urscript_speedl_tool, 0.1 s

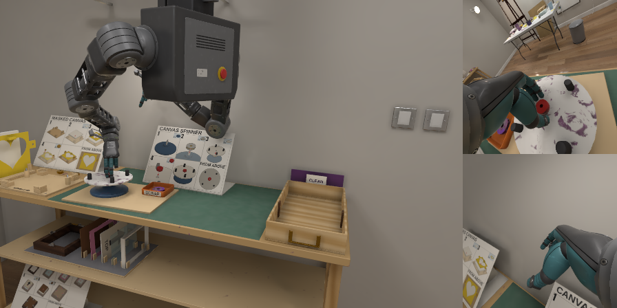R -427 145 1647, -46 85 25, 6 -25 97, 49, tips 15 3 125, 14 90 125, 6 44 74, -10 40 66. L -513 436 1380, 0 100 0, -37 0 93, 42, tips 15 -19 124, 24 -75 125, 7 -76 125, -10 -41 59. Base. Camera 533, 1 23 97, 100 -5 0

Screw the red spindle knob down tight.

speedl(in_tool([0.000, 0.000, 0.000, 0.00, 0.00, 0.00]), a=5) # right
rq_move(125) # right
set_thumb([0.000, 0.000, 0.000]) # right
set_index([0.000, 0.000, 0.000]) # right
set_middle([0.000, 0.000, 0.000]) # right
set_ring([0.000, 0.000, 0.000]) # right
speedl(in_tool([0.000, 0.000, 0.000, 0.00, 0.01, -1.77]), a=5) # left
rq_move(141) # left
set_thumb([0.000, 0.000, 0.000]) # left
set_index([0.000, 0.000, 0.000]) # left
set_middle([0.000, 0.000, 0.000]) # left
set_ring([-0.001, -0.005, 0.014]) # left
set_base([0.000, 0.000, 0.00])
